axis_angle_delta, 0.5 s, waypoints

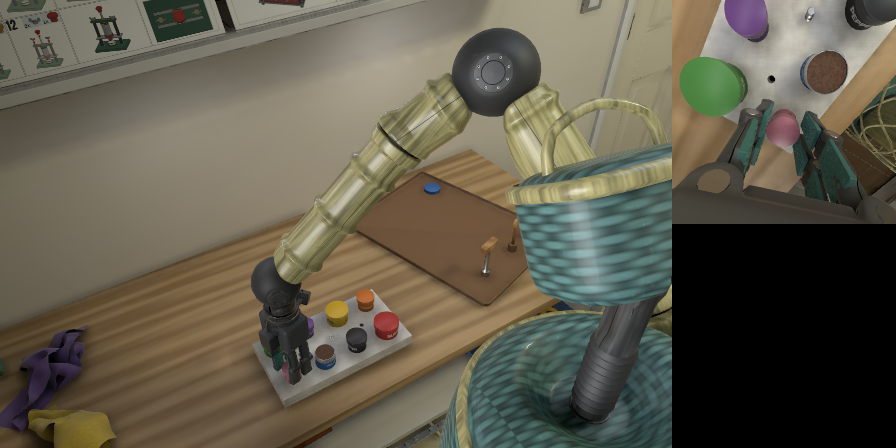R 477 272 69, 0 0 -100, -90 -45 0, 36. Camera -194 346 949, 75 -21 -63, -32 -94 -7

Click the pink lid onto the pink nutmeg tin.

position: 0.0 0.0 -0.8; rotation: -0.01 -0.11 0.99 0.7; gripper: 2.6
